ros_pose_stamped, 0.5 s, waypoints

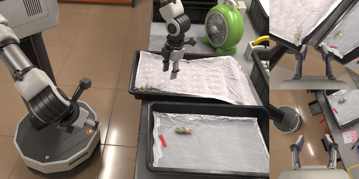R 671 -51 274, -20 43 -88, 91 42 0, 64. L 612 374 206, -2 -5 -100, 98 -18 -1, 45. Camera 1131 -235 890, -55 45 -71, 63 77 0
right_pose: {position: {x: 0.6715, y: -0.0506, z: 0.2738}, orientation: {x: -0.520, y: -0.818, z: -0.132, w: 0.209}}
right_gripper: {position: 0.0640}
left_pose: {position: {x: 0.6120, y: 0.3738, z: 0.2058}, orientation: {x: 0.767, y: 0.641, z: -0.021, w: 0.012}}
left_gripper: {position: 0.0446}

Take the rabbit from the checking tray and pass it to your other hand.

right_pose: {position: {x: 0.6711, y: 0.0216, z: 0.2561}, orientation: {x: -0.646, y: -0.689, z: -0.222, w: 0.241}}
left_pose: {position: {x: 0.6564, y: 0.3414, z: 0.1281}, orientation: {x: 0.912, y: 0.408, z: -0.032, w: 0.016}}
